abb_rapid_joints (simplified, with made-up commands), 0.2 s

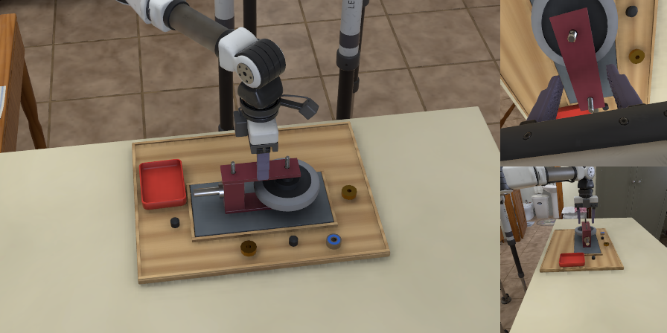R joints 44 103 -86 101 -77 92 -52, 739 64 140, 1 0 -100, 94 34 1, 58. Torso joints 603. Base. Camera 1763 281 1227, -67 -15 -73, -21 98 -1
MoveAbsJ [44.4,102.6,-85.7,101.3,-77.3,91.5,-52.3], v10, fine, tool0;
g_MoveTo 58.0;
Set_torso [602.8];
Set_base [0.0,0.0,0.0];

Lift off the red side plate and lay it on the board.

MoveAbsJ [44.7,101.7,-86.7,101.9,-78.4,90.6,-52.3], v20, fine, tool0;
Set_base [0.1,0.0,0.0];
